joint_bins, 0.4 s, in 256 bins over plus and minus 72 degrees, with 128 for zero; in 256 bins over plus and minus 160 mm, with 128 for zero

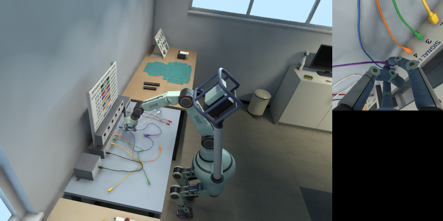R joints 2 17 94 0 34 -1, 591 -15 68, 39 -1 -92, 92 -1 39, 18, tips 0 27 105, 11 3 144, -12 4 145. Torso joints 104. Base. Camera 212 1174 1236, 6 -79 -61, -98 -16 10

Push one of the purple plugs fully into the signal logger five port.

126 137 120 123 126 137 5 128 128 128 128 128 128 128 128 128 128 128 128 128
